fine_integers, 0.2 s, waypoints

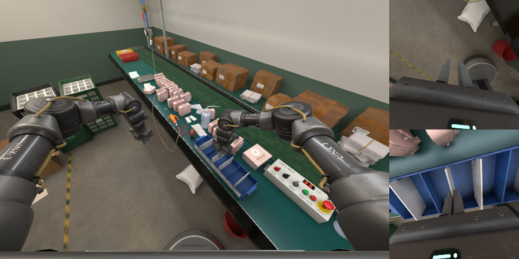R 573 -152 70, 0 1 -100, -81 -58 0, 2. L 611 288 134, 1 0 -100, -38 -93 0, 20. Base. Head 0 46. Camera 131 0 745, 70 0 -72, 0 -100 0
57275,-15218,6978,-27890,14355,63,196,61119,28834,13444,-30819,6025,-92,1966,0,0,0,-9,7997

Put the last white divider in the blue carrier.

57290,-15212,5658,-27877,14350,28,0,61114,28822,13455,-30819,6025,-92,1966,-1,0,3,-10,7997
